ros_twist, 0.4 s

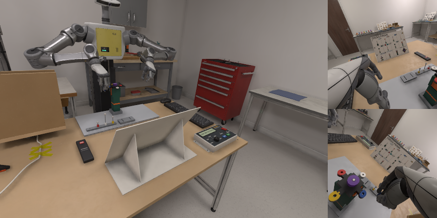R 595 -215 221, 0 -1 -100, 98 18 0, 3, tips 17 40 134, 26 59 135, 7 58 135, -11 47 60. L 596 79 245, 0 -41 -91, -100 0 0, 20, tips 15 -25 122, 17 -76 124, 7 -47 80, -11 -43 71. Base. Camera 1585 -525 557, -70 58 -42, 60 80 10

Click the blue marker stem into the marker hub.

right_twist: {linear: {x: -0.074, y: 0.086, z: 0.070}, angular: {x: 0.00, y: 0.00, z: 0.34}}
right_gripper: {position: 0.000}
right_thumb: {thumb_x: -0.002, thumb_y: 0.000, thumb_z: 0.001}
right_index: {index_x: 0.000, index_y: 0.000, index_z: 0.000}
right_middle: {middle_x: 0.000, middle_y: 0.000, middle_z: 0.000}
right_ring: {ring_x: 0.000, ring_y: 0.000, ring_z: 0.000}
left_twist: {linear: {x: 0.000, y: 0.000, z: 0.000}, angular: {x: 0.00, y: 0.00, z: 0.00}}
left_gripper: {position: 0.021}
left_thumb: {thumb_x: 0.000, thumb_y: 0.000, thumb_z: 0.000}
left_index: {index_x: 0.000, index_y: 0.000, index_z: 0.000}
left_middle: {middle_x: 0.000, middle_y: 0.000, middle_z: 0.000}
left_ring: {ring_x: 0.000, ring_y: 0.000, ring_z: 0.000}
cmd_vel: {linear: {x: 0.000, y: 0.000}, angular: {z: 0.000}}
